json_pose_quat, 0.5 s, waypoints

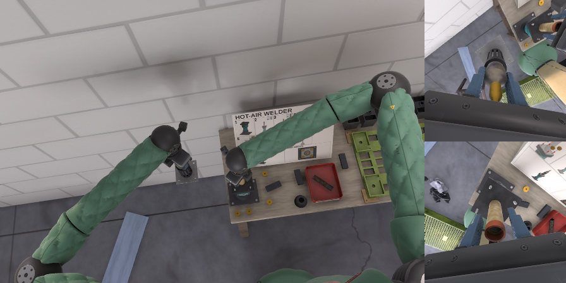R 602 38 248, 0 0 -100, 54 -84 0, 46. L 675 228 436, 0 -1 -100, -84 -54 0, 37. Camera 209 124 1621, 39 -2 -92, -32 -94 -11
{"right": {"position": [0.602, 0.038, 0.248], "rotation": [0.000, 0.959, 0.284, 0.000], "gripper": 0.046}, "left": {"position": [0.675, 0.228, 0.436], "rotation": [0.004, 0.879, -0.477, 0.004], "gripper": 0.037}}

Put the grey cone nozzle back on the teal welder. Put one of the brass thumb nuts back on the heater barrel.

{"right": {"position": [0.603, 0.036, 0.290]}, "left": {"position": [0.675, 0.226, 0.437], "rotation": [0.005, 0.878, -0.478, 0.004], "gripper": 0.029}}
